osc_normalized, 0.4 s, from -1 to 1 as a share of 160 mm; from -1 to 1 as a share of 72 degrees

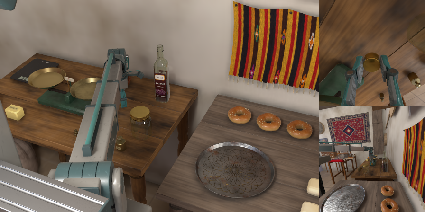R 754 333 93, 0 0 -100, -70 -71 0, 31. Camera -529 -526 1202, 71 37 -60, 43 -90 -5

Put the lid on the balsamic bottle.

[0.164, -0.078, 0.526, 0.001, -0.001, 0.021, 1.00]
